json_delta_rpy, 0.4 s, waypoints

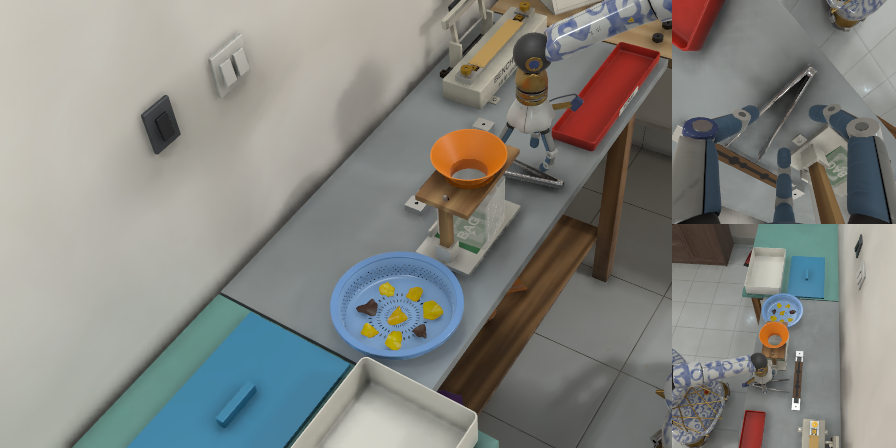R 573 226 72, 0 0 -100, -46 89 0, 65, tips 0 -40 147, 35 20 147, -35 20 147. Base. Camera -343 1258 1330, 60 -36 -72, -62 -78 -12

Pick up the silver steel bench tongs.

{"arm": {"position": {"x": -1.6, "y": 1.2, "z": -10.0}, "rotation": {"roll": 0.3, "pitch": 0.1, "yaw": 0.3}, "index": {"index_x": 0.2, "index_y": 0.0, "index_z": 0.0}, "middle": {"middle_x": -0.3, "middle_y": 0.2, "middle_z": 0.1}}, "base": {"forward": -0.3, "left": -0.5, "turn_left": 0.0}}
